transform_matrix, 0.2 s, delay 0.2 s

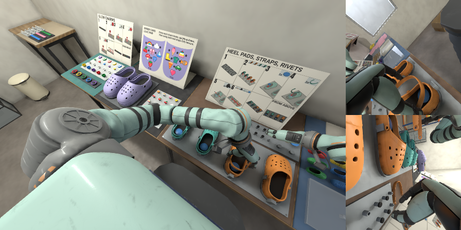R 525 -171 76, 54 18 -82, -27 96 4, 11, tips 13 23 105, 13 56 106, 5 37 62. L 315 -81 116, 1 0 -100, -1 100 0, 46, tips 14 1 105, 13 -78 106, 5 -38 53. Base. Camera 94 41 595, 43 35 -83, 57 -82 -5
right matrix: -0.797 -0.272 0.539 0.525 -0.203 0.962 0.184 -0.171 -0.568 0.037 -0.822 0.076; gripper: 0.011; thumb: 0.013 0.023 0.105; index: 0.013 0.056 0.106; middle: 0.005 0.037 0.062
left matrix: -1.000 -0.010 0.009 0.315 -0.010 1.000 0.001 -0.081 -0.009 0.001 -1.000 0.116; gripper: 0.046; thumb: 0.014 0.001 0.105; index: 0.013 -0.078 0.106; middle: 0.005 -0.038 0.053
base: 0.000 0.000 0.000

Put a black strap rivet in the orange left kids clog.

right matrix: -0.717 -0.413 0.562 0.534 -0.326 0.911 0.254 -0.161 -0.617 -0.001 -0.787 0.042; middle: 0.005 0.037 0.063
left matrix: -1.000 -0.002 0.014 0.305 -0.002 1.000 -0.005 -0.097 -0.014 -0.005 -1.000 0.066; gripper: 0.031; thumb: 0.013 -0.011 0.105; index: 0.013 -0.067 0.107
